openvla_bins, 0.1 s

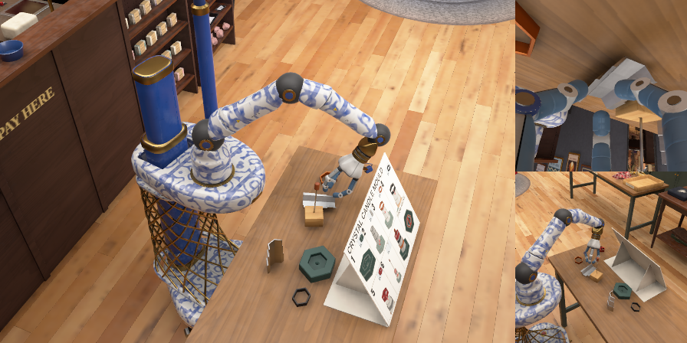R 251 60 1885, -55 70 45, -3 52 -85, 30, tips 0 -23 146, 20 12 147, -20 12 147. Base. Camera 1387, -3 -73 -68

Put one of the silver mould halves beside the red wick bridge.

128 129 128 128 128 128 54 128 128 128 128 128 128 128 128 128 128 128 128
